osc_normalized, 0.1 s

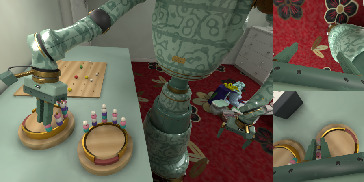R 655 -218 931, 33 5 -94, 15 -99 0, 13. L 88 354 655, 0 1 -100, 0 -100 -1, 110. Base. Camera 803 160 1282, -72 -39 -57, -53 85 8

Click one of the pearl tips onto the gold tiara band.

[0.001, 0.002, -0.011, 0.000, 0.000, 0.000, 1.00, 0.000, 0.000, 0.000, 0.000, 0.000, 0.000, -1.00, 0.000, 0.000, 0.000]
